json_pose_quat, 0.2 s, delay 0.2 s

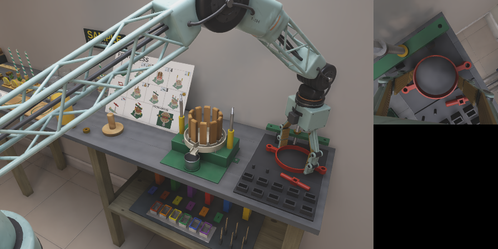R 861 -529 21, 0 0 -100, -66 -75 0, 140. Camera -55 -586 737, 72 41 -56, 48 -88 -2
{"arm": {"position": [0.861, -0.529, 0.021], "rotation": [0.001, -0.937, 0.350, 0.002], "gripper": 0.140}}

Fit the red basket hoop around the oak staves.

{"arm": {"position": [0.861, -0.529, 0.112], "gripper": 0.137}}
